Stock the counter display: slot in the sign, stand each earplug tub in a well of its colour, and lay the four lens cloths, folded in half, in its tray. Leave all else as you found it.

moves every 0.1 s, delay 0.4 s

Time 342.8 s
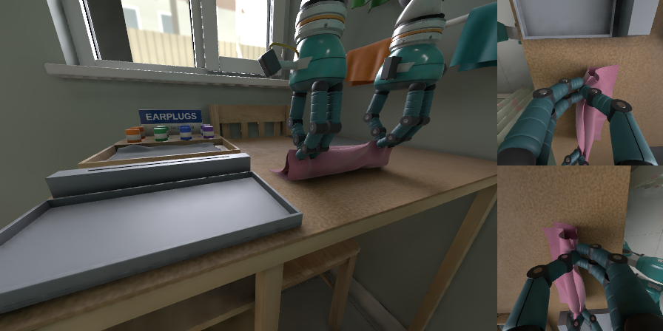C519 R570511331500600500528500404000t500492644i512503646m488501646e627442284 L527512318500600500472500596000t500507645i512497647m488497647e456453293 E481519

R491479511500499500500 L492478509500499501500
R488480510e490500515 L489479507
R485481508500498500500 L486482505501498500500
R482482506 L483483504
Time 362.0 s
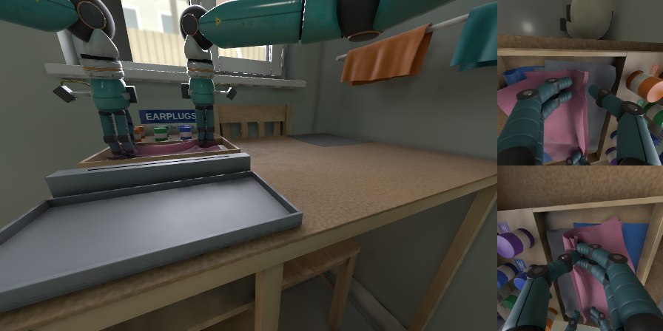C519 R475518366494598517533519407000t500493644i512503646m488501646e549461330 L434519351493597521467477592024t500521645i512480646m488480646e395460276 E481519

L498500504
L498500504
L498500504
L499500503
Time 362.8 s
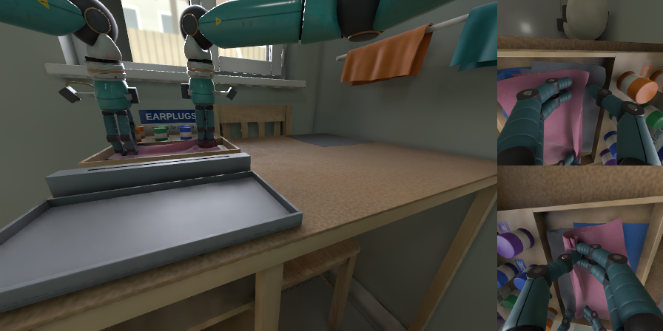C519 R475518366494598517533519407000t500493644i512503646m488501646e549461330 L432519355492597522468477592024t500521645i512480646m488480646e397460278 E481519

hold
hold
hold
hold
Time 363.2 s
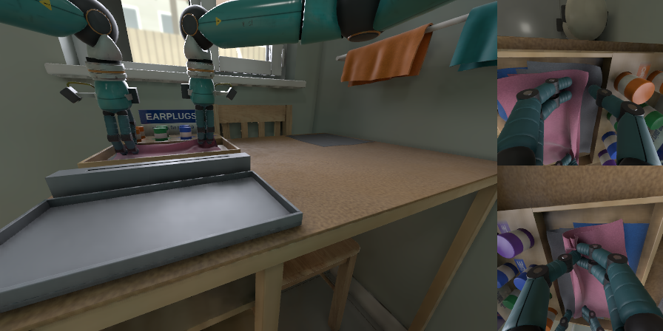C519 R475518366494598517533519407000t500493644i512503646m488501646e549461330 L432519356492597522468476592024t500521645i512480646m488480646e398460278 E481519

hold
L500500501501500500500
L499500502
L499500503501500500500
L499500503501500501500
L499500504501500501500
L499499504502500500500
L499500504502500500500
L498500504501500501500
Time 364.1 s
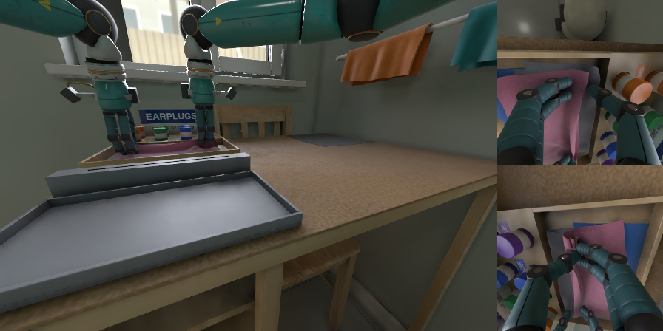C519 R475518366494598517533519407000t500493644i512503646m488501646e549461330 L432519357492597523468476591024t500521645i512480646m488480646e398460278 E481519

L498500504501500501500
L499500503
L500500502501500500500
L500500502
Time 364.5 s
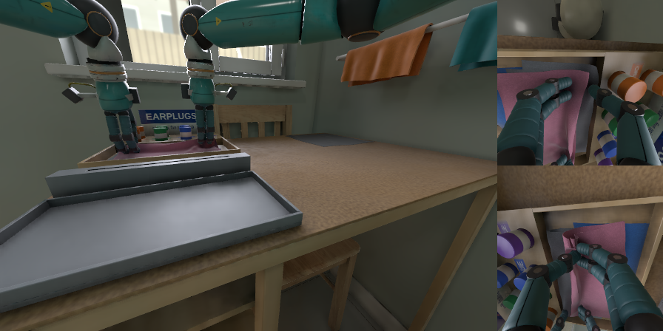C519 R475518366494598517533519407000t500493644i512503646m488501646e549461330 L431519359491596526468473591024t500521645i512480646m488480646e398460278 E481519

Lm500500501
Lt500502501
Lt500503501
hold
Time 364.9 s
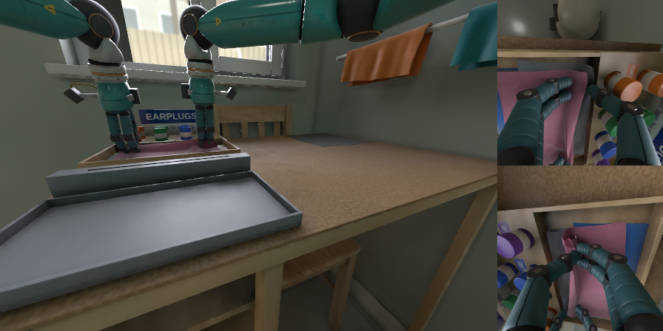C519 R475518366494598517533519407000t500493644i512503646m488501646e549461330 L431519360490596527468471590023t500520645i512480646m488480646e398461279 E481519

hold
Lt500504501
hold
Lt500504502
Lt500505502
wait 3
Lt500505501
hold
R500500502t500511494i500492495m500492495 L500499501t500506501
R499500503t500499499i500504499m500505499 L500495500499500500500
R499500503t500489501i500515500m500516500 L500491498498500500500
R499500503t500486502i500516501m500517501 L501488497498500499500
R499500503i500513501m500514501 L502486495497500499500t500498500
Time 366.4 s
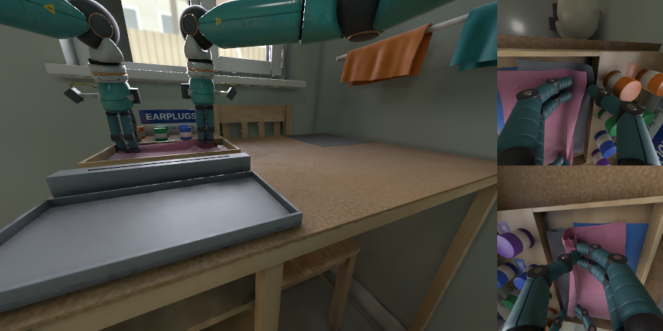C519 R475518366493598517533519407000t500493644i512503646m488501646e549461330 L431519360490596527468471590023t500520645i512480646m488480647e398461279 E481519

R499500502m500507501 L503485493497500499500t500496499
R499500502i500502500m500502500 L504485492496500498500
R499500503 L504485491496500498500
R499500503 L504485491496500499500
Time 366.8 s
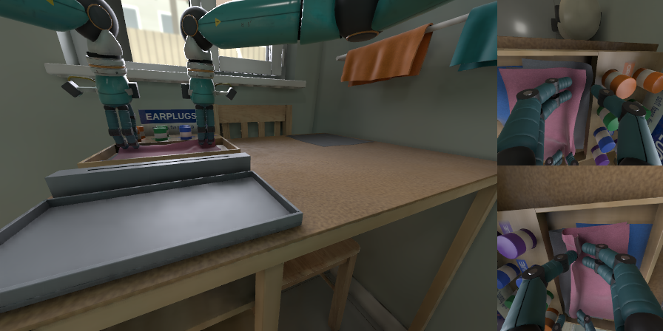C519 R470520364493598517534519408013t500484645i512514646m488514646e543462328 L426517355491596525466473590028t500525646i512480646m488480647e395461274 E481519

R499501503 L503485490496500499500
L503487491496500499500
L503489493497500499500
R500500500 L503491495498500499500
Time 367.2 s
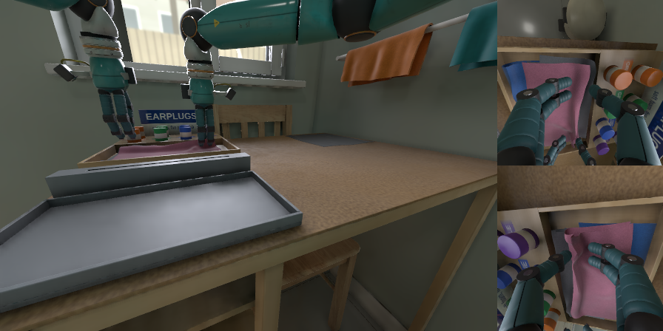C519 R475518368494598517533519407024t500479646i512520646m488520647e547461330 L432509356493598520467478592025t500522646i512480646m488480647e399456279 E481519

L502493496498500499500
L501496498
hold
hold
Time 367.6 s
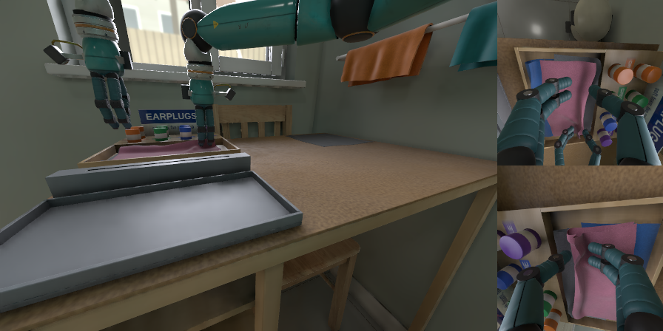C519 R474518369493598517533519407024t500478646i512520646m488520646e546461330 L434503352495599515467484593025t500522645i512480646m488480647e399453278 E481519

R500499501501500500500
R499498502502500501500
R499498503503500501500
R500498503504500501500
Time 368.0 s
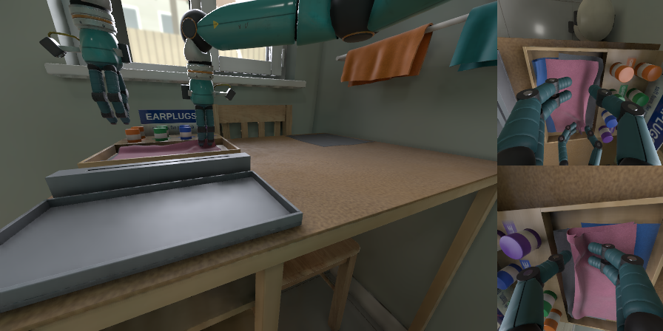C519 R474518369493598517533519407024t500478646i512520646m488520646e546461329 L434501351495599513467486593025t500522645i512480646m488480647e399452278 E481519

R500497504505500502500
R500497506506500503500
R499498506506500502500
R498499506505500501500
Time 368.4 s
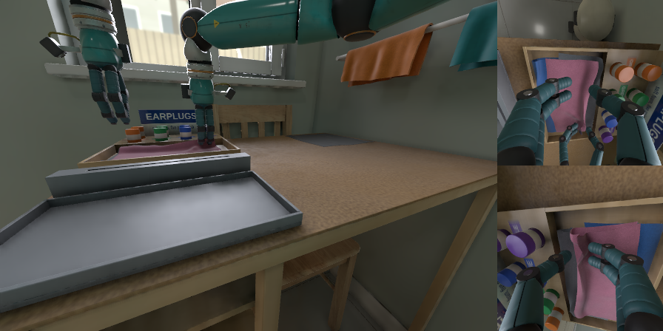C519 R474517370493597521533522408024t500478646i512520646m488520646e547461330 L434501351495599513467486593025t500522645i512480646m488480647e399452278 E481519

R498499506504500502500
R498500506504500502500
R499501505504500501500
R499501504503500501500
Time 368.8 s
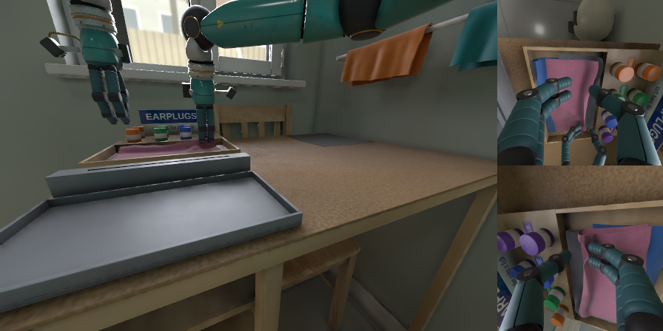C519 R474516373490595528532530410024t500478646i512520646m488520646e549460330 L434501351495599513467486593025t500522645i512480646m488480647e399452278 E481519

R499500503502500501500
R500500502
R500500501501500500500
hold
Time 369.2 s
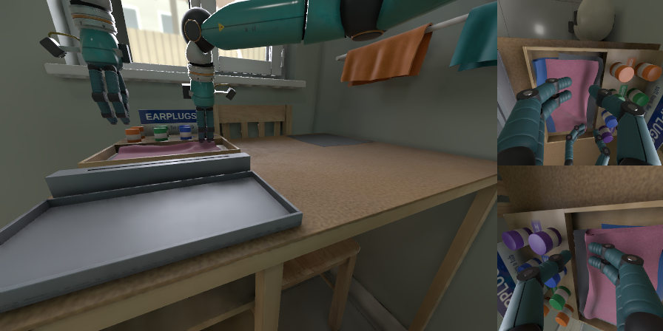C519 R473516375488593534531536412024t500478646i512520646m488520646e550460330 L434501351495599513467486593025t500522645i512480646m488480647e399452278 E481519

hold
hold
hold
R500497500e499495500 L501499499
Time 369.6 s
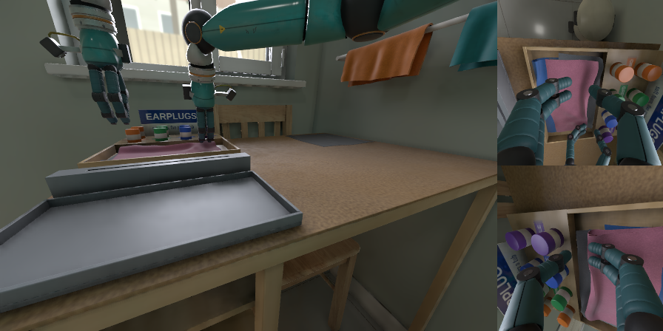C519 R473516376487592536531539413024t500478646i512520646m488520646e550460330 L434501351495599513467486593025t500522645i512480646m488480647e399452278 E481519

R500493499499500500500 L502499499
R501489498 L502498498
R501487497499500500500 L503497498499500500500
R501485496498500499500 L504496498
R501483496497500499500 L505495498
R501482496498500499500 L504495498
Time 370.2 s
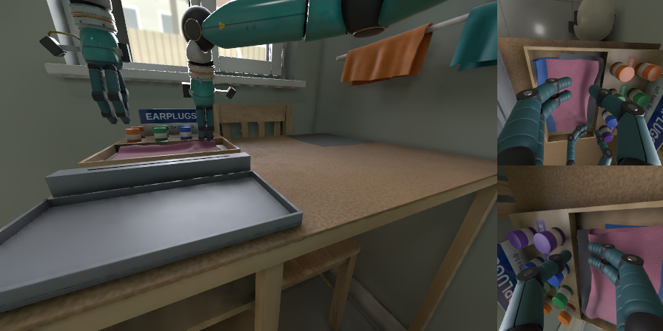C519 R473515376487592536531539413024t500478646i512520646m488520646e550459330 L435500350495599513467486593025t500522645i512480646m488480647e399452278 E481519

R501483496498500499500 L504496498499500499500
R500490497
hold
hold
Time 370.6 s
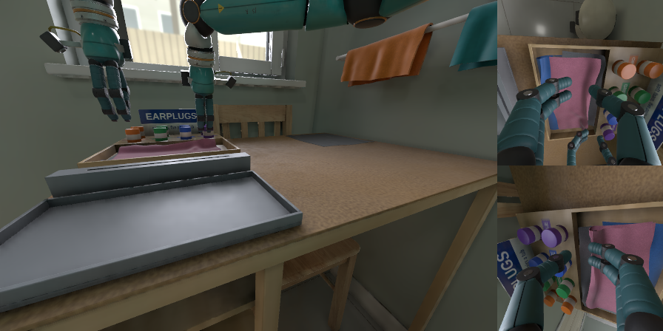C519 R473508375488593533531536412024t500478646i512520646m488520646e550455330 L436499349495599512467487593025t500522645i512480646m488480647e399451278 E481519

hold
R507499502499499500500t500492499i500508500m500509500 L503498497t500506500i500493500m500493500
R515498503498498499500t500484499i500517500m500517500 L507496495499500500500
R524497505497497498500t500483500i500517500m500518500 L512493493t500505500
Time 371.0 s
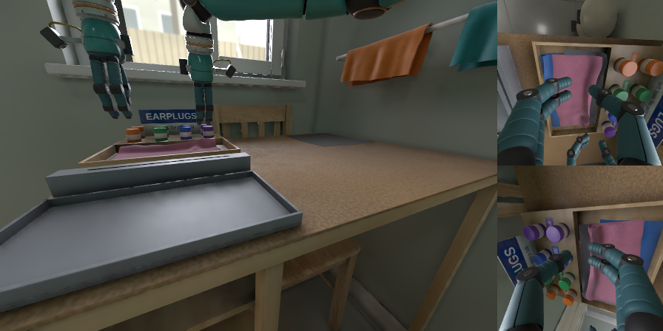C519 R473504373489594532531534411024t500478646i512520646m488520646e550453329 L437498349496599511467488594025t500522645i512480646m488480647e400450279 E481519

R529496506496496498500i500512500m500512500 L515491491498501500500
R535496507495495498500 L517490489498501499500e504490500
R539496508495494498500 L519489487498501499500e504489500
R541495508495494497500 L520489486497501499500e505494502
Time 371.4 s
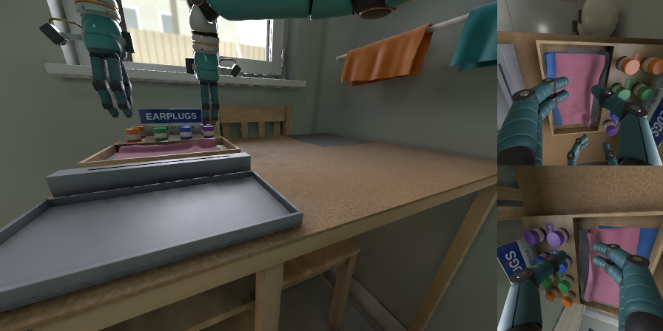C519 R477503374489595530533532411039t500471645i512527647m488527647e552453329 L439497348496599511467489594033t500526645i512475646m488475647e400450279 E481519

R541494509495494497500 L521489487497501499500
R541498510495493497500 L519492488
R540501511496493496500 L516494490498500499500
R539501513498492496500 L513495492498500499500
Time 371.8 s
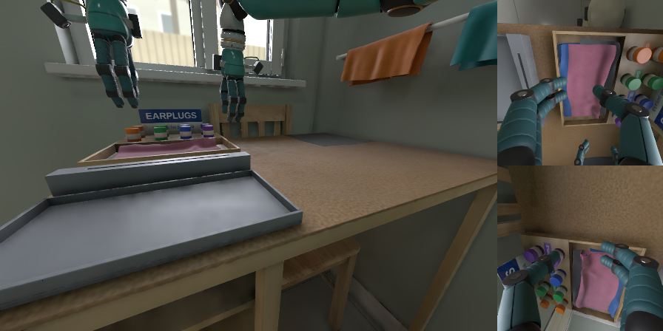C519 R494501377490597522542524412061t500460646i512539647m488539647e563452329 L447491342497600508468492594038t500528645i512473646m488473647e402446279 E481519

R539503514499491496500 L511497494
R539505514500490496500 L510497495499500500500
R539505514500490495500 L509497495
R538505515500491495500 L509498494499500499500
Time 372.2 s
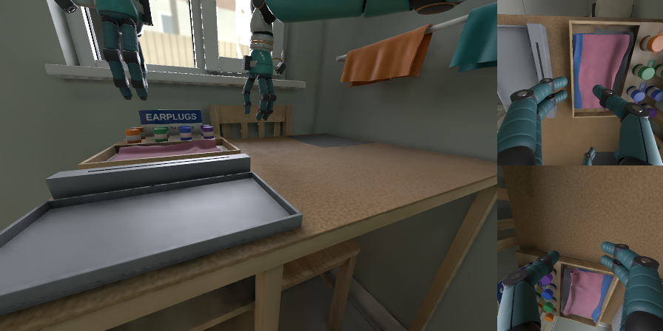C519 R504502378492599515552517416062t500460646i512539647m488539647e569454326 L450491333498600505467495594038t500528645i512473646m488473647e400447276 E481519

R538506515500491495500 L509498494
R539505514500490495500 L510498495499500500500
R539505514500490496500 L510498495498500500500
R539506515500491496500 L510499494
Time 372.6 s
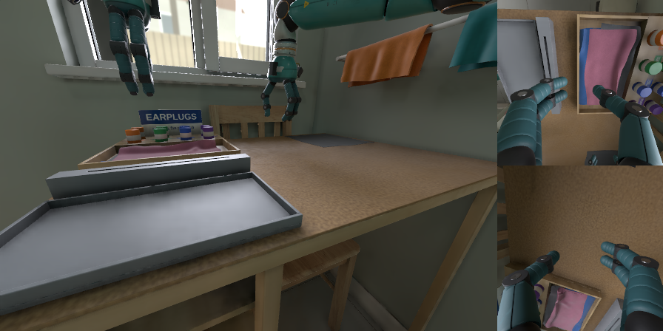C519 R524504385497599513566512426062t500460646i512539647m488539647e577455324 L455490330498600503467496594038t500528645i512473646m488473647e402446276 E481519

R538506515500491495500 L510499495499500499500
R538505514501490495500 L510499495
R538506514500490496500 L510498494
R536509514500491496500 L513497492499500500500
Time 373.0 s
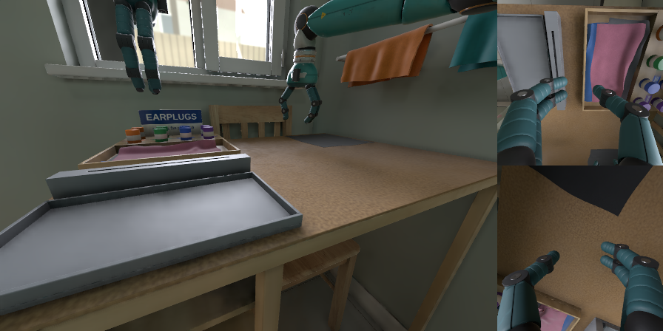C519 R542507391501599512577507436062t500460646i512539647m488539647e582456323 L459489328499600501467498594038t500528645i512473646m488473647e404445277 E481519

R531513512500492497500 L516496491
R525517510500494499500 L518495490
R518518508499495500500 L519495490
R511515506500496500500 L516496491
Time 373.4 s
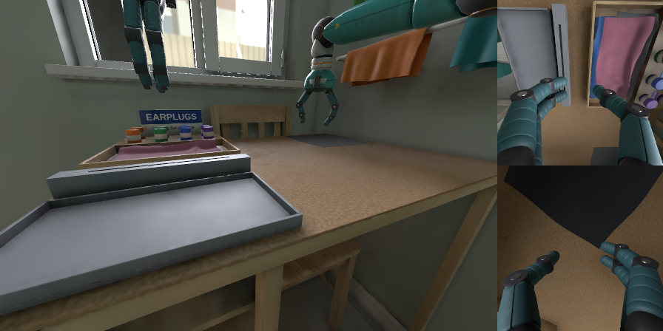C519 R559509397506599513586502448062t500460646i512539647m488539647e585457322 L464488325500600501467499594038t500528645i512473646m488473647e406445278 E481519

R508510504500498500500 L511497494
R505505502 L506498497
hold
hold
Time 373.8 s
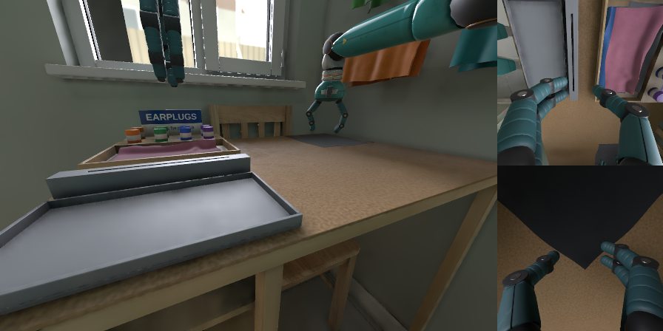C519 R574514402506599512589500454062t500460646i512539647m488539647e589458324 L475485324500600500469500595038t500528645i512473646m488473647e413441284 E481519

hold
R500501501
R501503501
R501505502500500499500
R501506502499500499500
